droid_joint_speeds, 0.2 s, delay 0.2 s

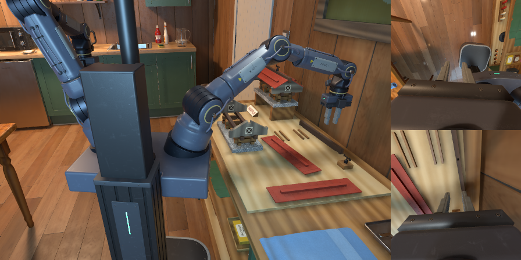R joints 47 47 -40 47 23 75 -87, 307 -740 137, 0 1 -100, 21 -98 -1, 29. L joints 20 -7 9 114 -20 70 -5, 316 326 283, 0 0 -100, 0 -100 0, 29. Torso joints 539. Base. Camera -772 -266 610, 89 10 -44, 10 -99 -1

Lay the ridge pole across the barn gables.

[0.11, 0.15, 0.07, -0.08, 0.03, -0.11, -0.12, 0.74, 0.00, 0.00, 0.00, 0.00, 0.00, 0.00, 0.00, 0.74, 0.000, 0.000, 0.000, 0.00]
